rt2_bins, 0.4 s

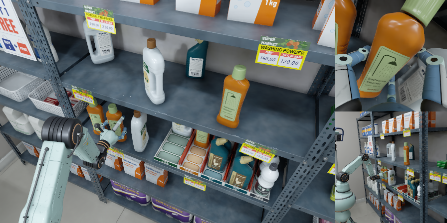R 660 169 150, 99 11 0, 11 -99 -1, 91, tips 0 -55 146, 43 30 147, -45 28 147. Base. Camera -38 -436 1071, 66 30 -69, 41 -91 0

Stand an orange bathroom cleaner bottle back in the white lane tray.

0 87 88 137 129 128 120 119 128 128 128 128 128 128 128 128 128 128 128 128
